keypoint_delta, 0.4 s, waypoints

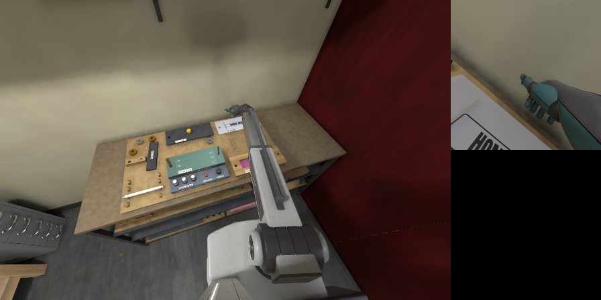R 63 786 930, -11 97 23, -35 -25 90, 0, tips 64 96 80, 22 63 102, 5 64 108, -12 59 102, -29 55 89. Base. Camera 1658, 0 80 60, 100 0 0

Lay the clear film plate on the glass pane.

R503511504501499501501499501t500500500i500500500m500500500r500500500l500500500 B500500500
